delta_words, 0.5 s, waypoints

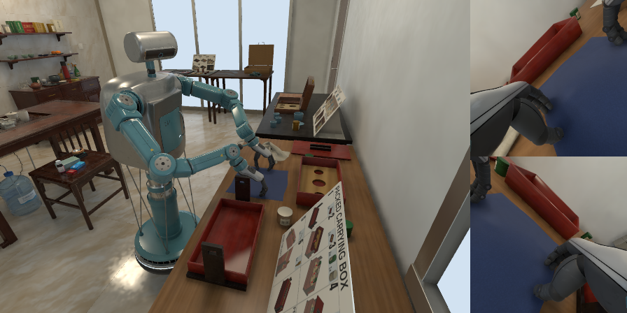R 72 649 883, 1 100 1, 96 0 -29, 43, tips 15 18 124, 21 75 125, 4 75 125. L 132 649 1091, 0 100 0, -96 0 29, 41, tips 15 -19 124, 21 -74 125, 4 -75 125. Base. Camera 664, -1 47 88, 100 3 0

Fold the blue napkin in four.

R down 4 tipaway 0 close 11t500506500i500494500m500495500 L down 4 tipaway 0 close 9t500495500i500504500m500504500 B500500500
